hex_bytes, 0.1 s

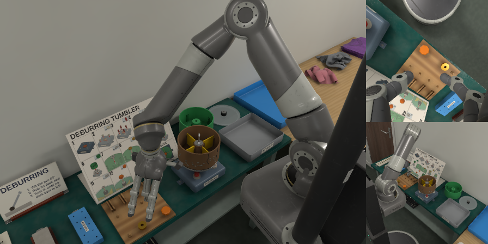R -107 848 667, -1 100 0, -28 -1 -96, 55, tips 0 -41 175, 30 124 158, 0 38 178, -30 124 157. Base. Camera 1812, 0 64 77, 100 1 0

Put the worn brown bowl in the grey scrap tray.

8316DA76A81C8009CAA28800800800800800800800800800800800800800800800
